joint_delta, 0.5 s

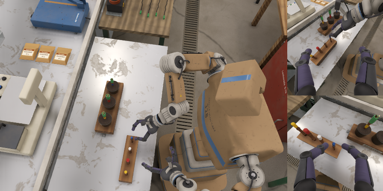R joints 122 -8 -114 108 -68 -23 -74, 466 -19 177, 70 10 -71, 16 -99 2, 35, tips 0 -26 146, 0 26 147. L joints 80 55 -43 130 -71 10 -167, 380 138 284, 31 -73 -61, -92 -39 0, 126, tips 0 75 146, 0 -74 147. Torso joints 459. Base. Camera 520 392 1387, -9 -46 -88, -99 12 4

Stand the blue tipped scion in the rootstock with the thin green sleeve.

R435482451448543442462482t500510500i500491500 L500500500501500500501500 B500500500
